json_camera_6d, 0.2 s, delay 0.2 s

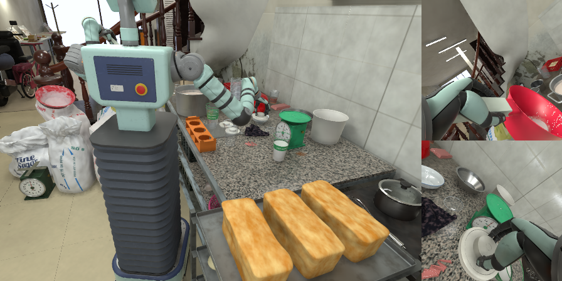R 292 -156 1404, -3 88 47, 98 -6 18, 37, tips 13 13 105, 18 63 106, 4 62 106. L -585 -592 1465, 20 55 81, -1 83 -56, 27, tips 13 -18 105, 18 -57 105, 4 -58 105. Base. Camera 731, 3 -88 -47
{"right": {"position": [0.292, -0.156, 1.404], "rotation": [-0.184, -0.469, 0.864, 0.982, -0.057, 0.178], "gripper": 0.037, "thumb": [0.013, 0.013, 0.105], "index": [0.018, 0.063, 0.106], "middle": [0.004, 0.062, 0.106]}, "left": {"position": [-0.585, -0.592, 1.465], "rotation": [0.980, -0.103, -0.170, -0.009, 0.830, -0.558], "gripper": 0.027, "thumb": [0.013, -0.018, 0.105], "index": [0.018, -0.057, 0.105], "middle": [0.004, -0.058, 0.105]}, "base": [0.000, 0.000, 0.000]}

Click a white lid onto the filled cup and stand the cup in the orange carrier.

{"right": {"position": [0.355, -0.101, 1.334], "rotation": [0.034, -0.470, 0.882, 0.999, 0.041, -0.017], "gripper": 0.022, "thumb": [0.014, 0.034, 0.101], "index": [0.018, 0.052, 0.103], "middle": [0.003, 0.054, 0.103]}, "left": {"position": [-0.585, -0.592, 1.465], "rotation": [0.980, -0.105, -0.170, -0.008, 0.830, -0.557], "gripper": 0.012, "thumb": [0.015, -0.037, 0.100], "index": [0.017, -0.043, 0.102], "middle": [0.003, -0.053, 0.103]}, "base": [0.000, 0.000, 0.000]}
